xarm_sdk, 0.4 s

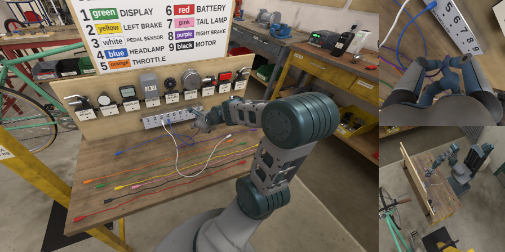R 527 -196 107, 65 -2 -76, -4 -100 -1, 3, tips 0 -10 157, 19 0 157, 0 12 157, 23 0 98. Base. Head -27 43. Camera 13 125 671, 64 -33 -69, -46 -89 0
arm.set_servo_cartesian([527.3, -196.0, 106.9, -179.0, -40.6, -3.0])
arm.set_gripper_position(16)
arm.move_thumb(0.0, -10.3, 157.0)
arm.move_index(19.4, 0.0, 156.5)
arm.move_middle(0.0, 11.8, 156.6)
arm.move_ring(23.5, 0.0, 98.2)
base.move(0.0, 0.0, 0.0)
head.move(-27.5, 43.4)

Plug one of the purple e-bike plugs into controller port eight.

arm.set_servo_cartesian([576.1, -219.1, 83.7, -180.1, -42.0, -6.8])
arm.set_gripper_position(0)
arm.move_thumb(0.0, -8.6, 156.2)
arm.move_index(24.4, 0.0, 158.5)
arm.move_middle(0.0, 9.0, 155.3)
arm.move_ring(23.4, 0.0, 98.1)
head.move(-27.3, 43.4)
